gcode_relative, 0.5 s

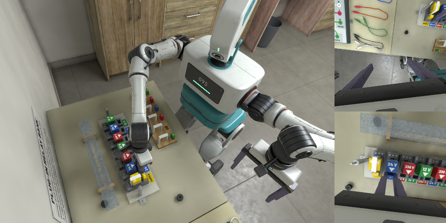R 519 45 63, 0 0 -100, -26 -97 0, 21. L 335 390 278, 0 0 -100, 0 -100 0, 128. Base. Camera 753 350 952, -46 -40 -80, -74 67 10

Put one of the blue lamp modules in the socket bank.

T1 G91 G1 X0.0 Y0.4 Z-21.2 A0.0 B0.0 C0.0 S10.9
